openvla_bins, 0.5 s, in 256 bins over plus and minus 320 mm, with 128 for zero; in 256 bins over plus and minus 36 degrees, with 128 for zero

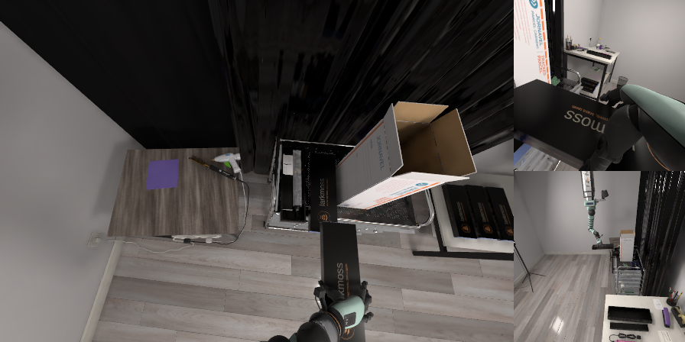R 265 356 617, 14 -5 99, 99 3 -14, 96, tips 12 -15 121, 27 115 120, 5 107 125, -16 109 121, -44 122 85. Base. Camera 798, 0 -36 -93

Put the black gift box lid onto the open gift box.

128 128 128 128 128 128 255 128 128 128 128 128 128 128 128 128 128 128 128 128 128 128 128 147 128
